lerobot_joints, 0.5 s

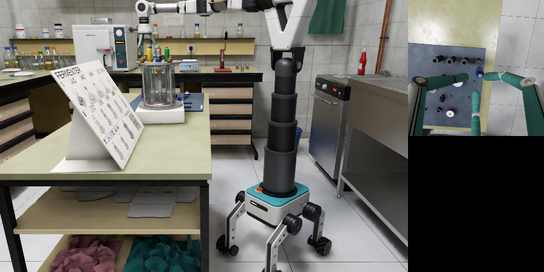R joints 93 98 -92 52 -90 90 -70, 276 -824 1040, 0 1 -100, -91 -41 0, 32, tips 0 -22 199, 20 11 199, -20 11 200. Torso joints 452. Base. Camera 1223 870 1157, -61 -74 -30, -77 64 0
{"j1.pos": 92.6, "j2.pos": 97.6, "j3.pos": -92.3, "j4.pos": 52.0, "j5.pos": -90.3, "j6.pos": 89.9, "j7.pos": -69.6, "grip.pos": 18, "thumb_x.pos": 0.0, "thumb_y.pos": -22.3, "thumb_z.pos": 199.0, "index_x.pos": 19.6, "index_y.pos": 11.2, "index_z.pos": 199.3, "middle_x.pos": -19.8, "middle_y.pos": 11.2, "middle_z.pos": 199.7, "t1.pos": 451.5, "forward.pos": 0.0, "left.pos": 0.0, "turn_left.pos": 0.0}

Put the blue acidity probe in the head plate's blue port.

{"j1.pos": 92.2, "j2.pos": 97.5, "j3.pos": -92.7, "j4.pos": 51.0, "j5.pos": -90.1, "j6.pos": 88.9, "j7.pos": -71.0, "grip.pos": 18, "thumb_x.pos": 0.0, "thumb_y.pos": -22.5, "thumb_z.pos": 199.1, "index_x.pos": 19.6, "index_y.pos": 10.7, "index_z.pos": 198.8, "middle_x.pos": -19.9, "middle_y.pos": 11.1, "middle_z.pos": 199.8, "t1.pos": 451.5, "forward.pos": 0.0, "left.pos": 0.0, "turn_left.pos": 0.0}
